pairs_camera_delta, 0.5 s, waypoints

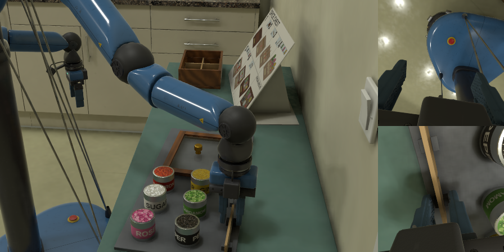R 92 196 1051, -1 89 46, -98 -10 17, 24. L -430 -105 1864, -1 89 46, 40 42 -81, 94. Base. Camera 1542, 1 -89 -46

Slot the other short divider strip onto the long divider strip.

R: position x=+0 y=+0 z=+0 grip=-24 | L: position x=+0 y=+0 z=+0 | base forward=+0 left=+0 turn_left=+0.0
